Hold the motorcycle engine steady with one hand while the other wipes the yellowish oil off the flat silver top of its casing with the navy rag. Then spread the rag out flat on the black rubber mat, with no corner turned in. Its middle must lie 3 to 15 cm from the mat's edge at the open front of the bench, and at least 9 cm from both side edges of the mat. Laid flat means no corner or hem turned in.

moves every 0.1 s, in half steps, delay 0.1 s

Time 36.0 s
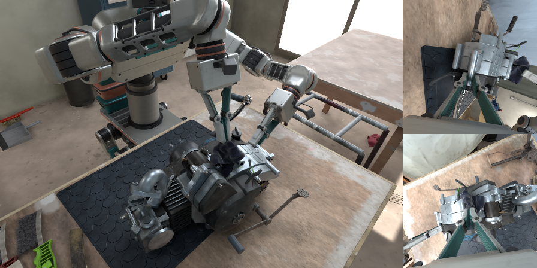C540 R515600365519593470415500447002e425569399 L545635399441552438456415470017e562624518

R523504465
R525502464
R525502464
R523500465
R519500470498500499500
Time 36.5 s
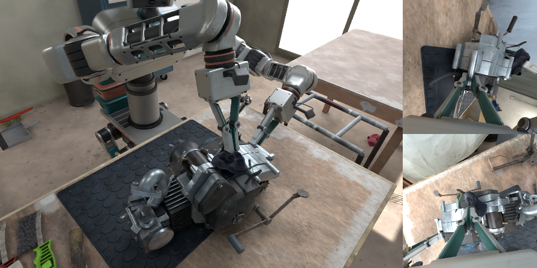C540 R520601358519594470415500447002e433570403 L545635399441552438457415470017e562624518

R512500481
hold
hold
hold
hold
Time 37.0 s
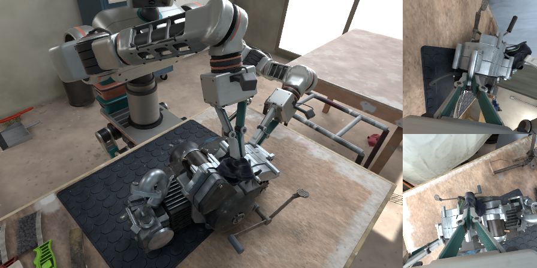C540 R522601354519593470415500447002e438570406 L545635399441552438457415470017e562624518

hold
hold
R496500507
R490500518
R483498528
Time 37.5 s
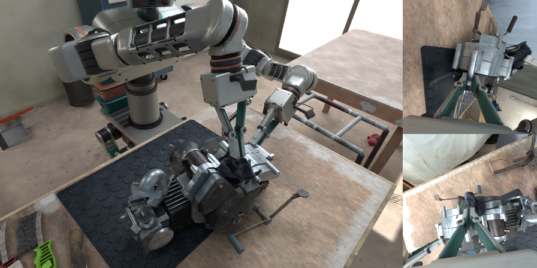C540 R522601354519593469415500447002e437570405 L545635399441552438457415470017e562624518

R478498533
R477498535
R477500535
R479500535
R478500537
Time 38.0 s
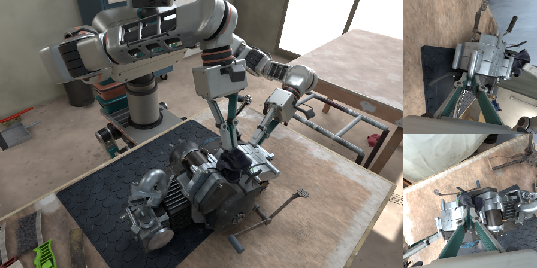C540 R518600361520593469415500447002e428569401 L545635399441552438456415470017e562624518

R480498534
R484498526
R496498507
R508498488
R517498472
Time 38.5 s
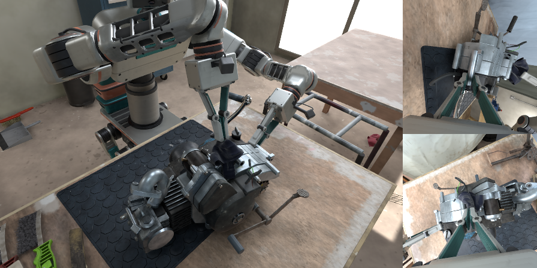C540 R514600367519593469415500447002e423569399 L545635399441552438456415470017e562624518

R520498466
R523496465
R523496463
R520496466
R517498472
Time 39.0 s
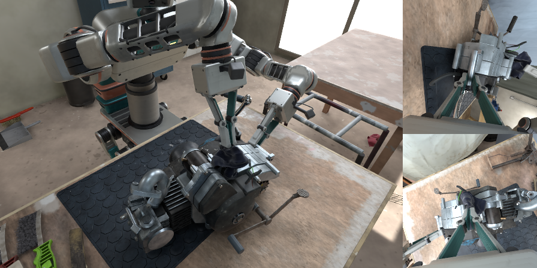C540 R518599361519594470415500447002e430568402 L545635399441552438457415470017e562624518

R510498480
hold
R503500497
hold
hold
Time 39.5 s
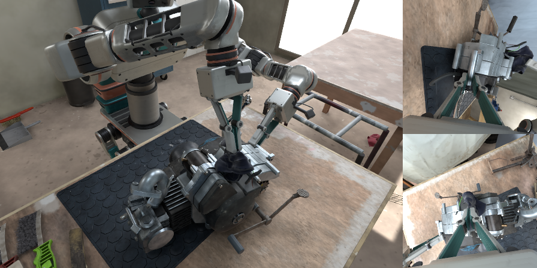C540 R520599357519593470415500447002e434568404 L545635399441552438457415470017e562624518

hold
hold
R497504510
R492508519
R486510527
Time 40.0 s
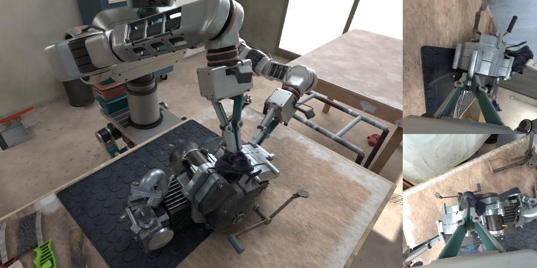C540 R520599357519593469415500447002e434568404 L545635399441552438457415470017e562624518

R482508532502500501500
R481504536
R478502537
R478500537
R478498537e472502488
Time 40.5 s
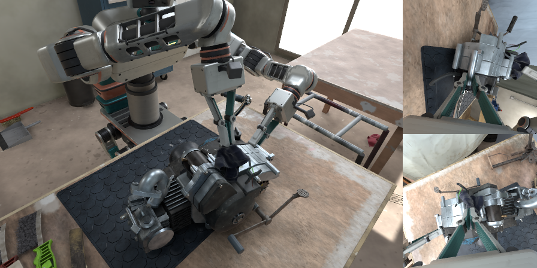C540 R516600364519593469415500447002e427569400 L545635399441552438456415470017e562624518

R478496537e476502489
R479492535
R488478526
R499458516
R512438510
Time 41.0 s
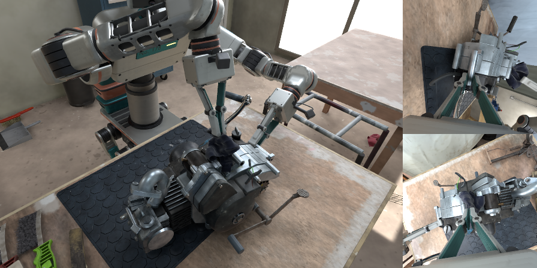C540 R512599372519593470415500447002e421568398 L545635399441552438456415470017e562624518

R521430508
R537438515
R556454523
R574476532
R583488537
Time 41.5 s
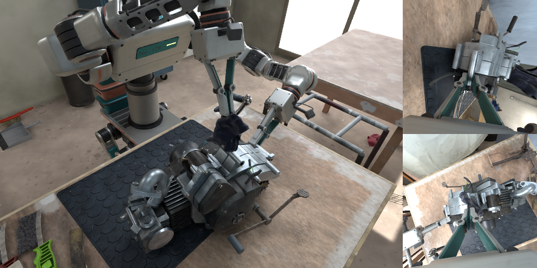C540 R518586375519594471415500447002e430560407 L545635399441552438457415470017e562624518

R572496532
R551498524
R528500510 L500502500
R512500503
hold
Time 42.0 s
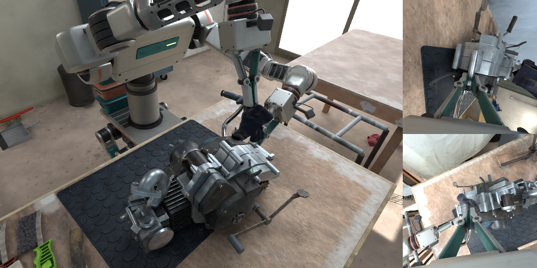C540 R531584381519594470415500447002e445559418 L545635399441552438457415470017e562624518

hold
hold
R500500500
hold
hold
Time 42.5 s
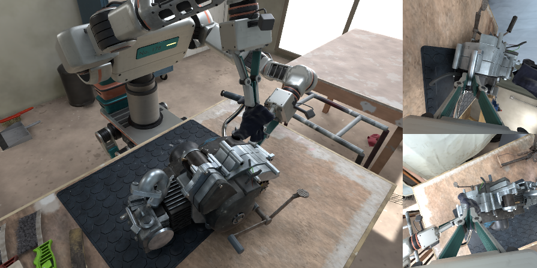C540 R532584381519593470415500447002e445559418 L545635399441552438457415470017e562624518

hold
hold
hold
hold
hold
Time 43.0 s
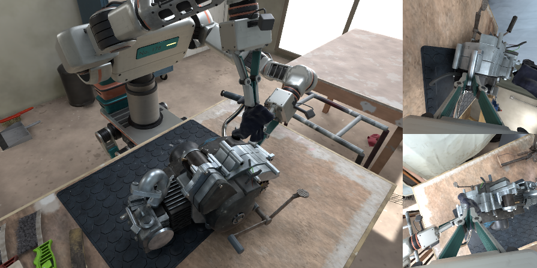C540 R532584381519593470415500447002e445559418 L545635399441552438457415470017e562624518

hold
hold
R489500495
R475498486
R446496471
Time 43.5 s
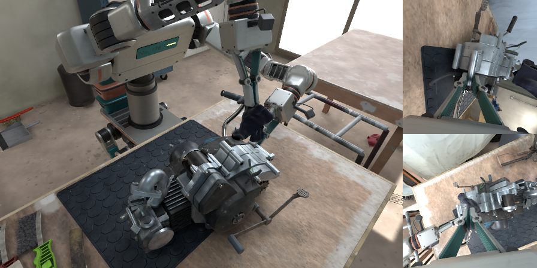C540 R531584381519593470415500447002e444559417 L545635399441552438457415470017e562624518

R423496458
R408496452
R410500452
R432512463
R456528474
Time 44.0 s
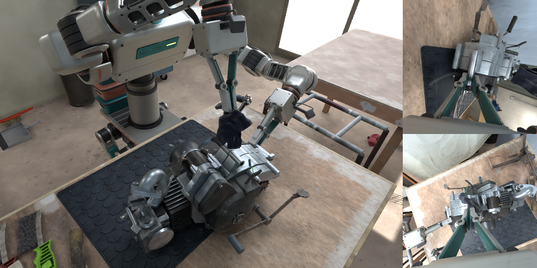C540 R515583373520593470416500447002e428558407 L545635399441552438456415470017e562624518

R479544485
R494554492 L502502501
R501558496e491542474
R504554495e494540477
R509540484 L500502500
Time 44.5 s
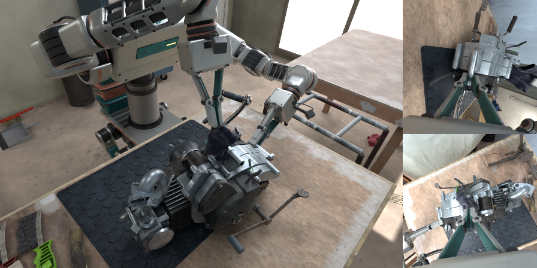C540 R510592369519593470415500447002e421564400 L545635399441552438456415470017e562624518

R516522475
R522510467
R525504464498500499500
R524504461
R523502463
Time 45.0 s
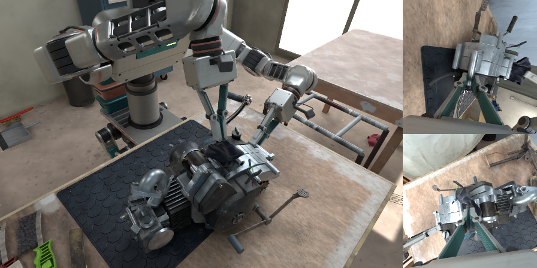C540 R513598364519594470415500447002e424568400 L545635399441552438457415470017e562624518

R523502463
R523502465
R515502477
R507500492
R494498513
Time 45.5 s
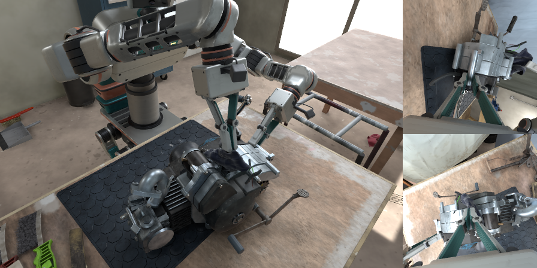C540 R518598356519593470415500447002e432568403 L545635399441552438457415470017e562624518

R486498527
R481498536
R478498537
R478498539
R478496537
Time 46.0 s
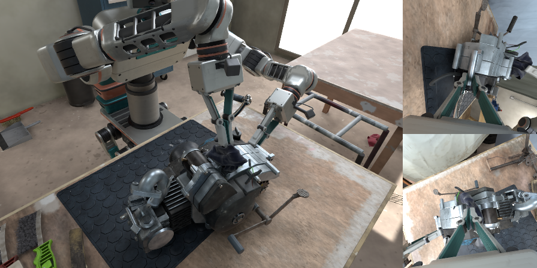C540 R515598361519593469415500447002e426568400 L545635399441552438456415470017e562624518

R484484533
R494466527
R503444526
R513432527
R533442535
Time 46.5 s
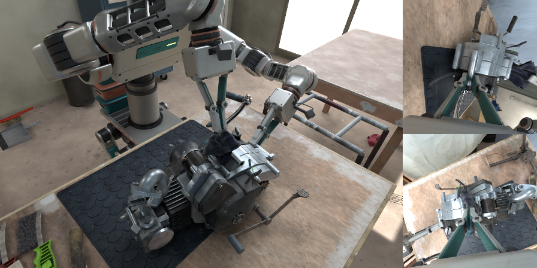C540 R512592368519593469415500447002e423564401 L545635399441552438456415470017e562624518

R554460543
R574482551
R583494556
R572498546
R551500532
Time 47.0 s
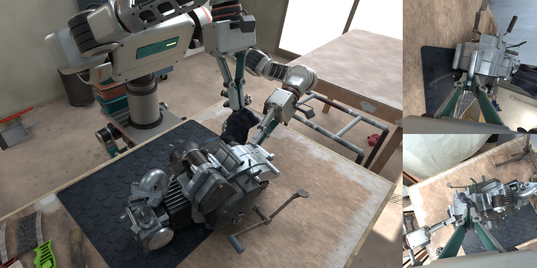C540 R524584378519593470415500447002e437558412 L545635399441552438457415470017e562624518

R526500516
hold
hold
hold
hold
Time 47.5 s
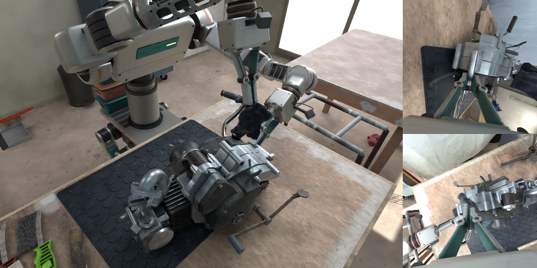C540 R531584383519593469415500447002e443558417 L545635399441552438457415470017e562624518

hold
hold
hold
hold
hold
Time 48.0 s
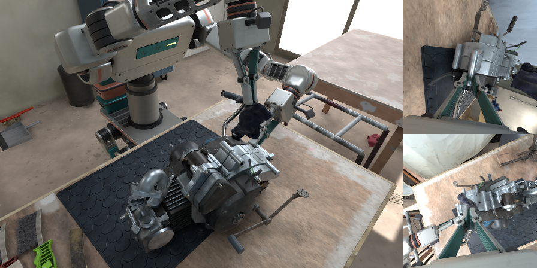C540 R531584383519593469416500447002e443558417 L545635399441552438457415470017e562624518

hold
hold
hold
hold
hold
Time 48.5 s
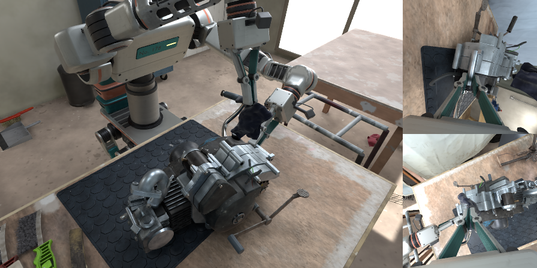C540 R531584382519593469415500447002e443558417 L545635399441552438457415470017e562624518

R490500499502498501500 L500502500496502499515
R473500498
R445498496505494504500
R421496493507492504500
R398494493510488507500 L498498499498502499500
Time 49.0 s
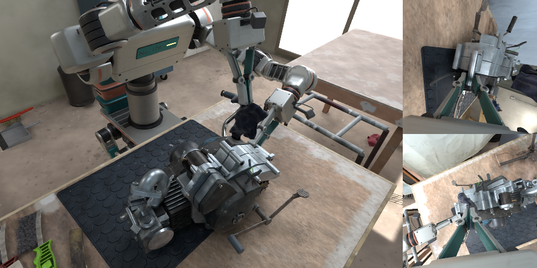C540 R526584382519594470416500445002e438558413 L545635399441552438456415471032e562624518

R383492492512488508500 L499496502
R377494493512486510500 L506492508
R375498492512486510500e397502461 L516488517
R375502492512488510500 L529476529
R375510494512488510500 L540464541
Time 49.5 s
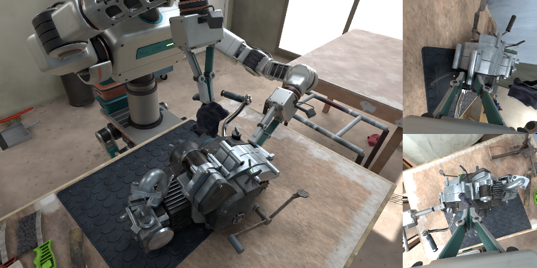C540 R502582381517596479422500437002e416557403 L546634400441552438456415472032e563624519

R376520496512490510500 L545452547
R379534499510490509500 L547444552
R384548503510492509500 L547436552
R390560505508494507500 L545432551
R398570507507496506500 L538440541
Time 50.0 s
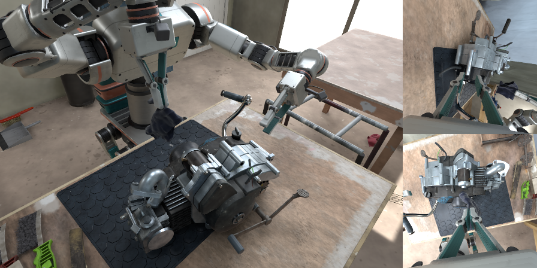C540 R475587380513598487427500432002e392561397 L555624410441551438456415471032e570620527

R403580511507498506500 L527456529
R407584512507500506500
R411586511505500506500 L507492504
R417580511505500506500
R426572511
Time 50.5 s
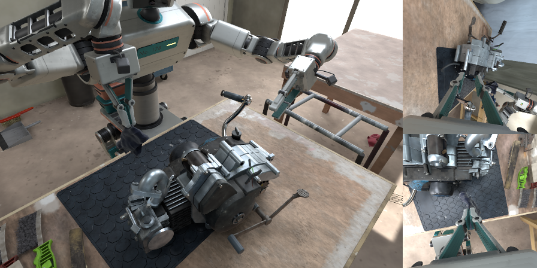C540 R453604382509599491428500431002e370574394 L561615416441552438456415472032e573614530

R443554508503500503500
R461538505
R480520503
hold
hold
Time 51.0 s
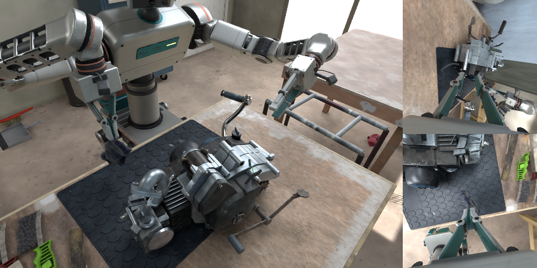C540 R441616384508599492428500431002e358582395 L561615416441551438456415472032e573614530

R500500500
hold
hold
L499500502
hold
